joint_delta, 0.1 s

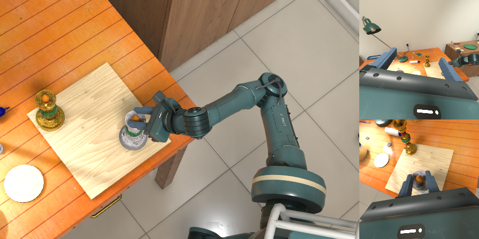R joints 25 68 -9 134 -134 88 51, 462 -352 171, 74 -14 -66, -18 -98 0, 33. L joints 82 36 -24 120 -109 71 11, 435 83 494, 67 -74 -7, -73 -62 -29, 110. Torso joints 253. Base. Camera 410 213 1687, -4 -36 -93, -97 -19 12

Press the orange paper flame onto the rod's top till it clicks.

R507507510511516514505500 B500500500
